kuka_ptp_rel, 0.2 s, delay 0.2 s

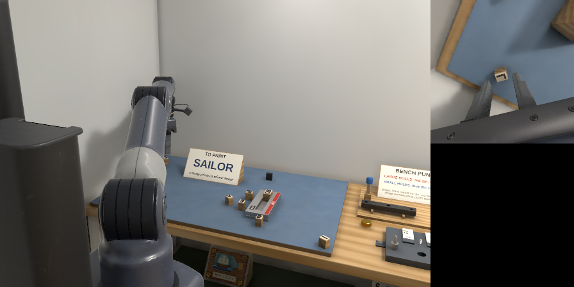R joints -27 75 12 0 93 -114, 667 312 70, -1 0 -100, -62 -78 0, 34. Torso joints 477. Base. Camera -502 -433 537, 86 40 -31, 43 -90 0

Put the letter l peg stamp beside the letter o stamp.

PTP_REL {A1 -0.06, A2 0.33, A3 -0.56, A4 -0.07, A5 0.41, A6 -0.17}
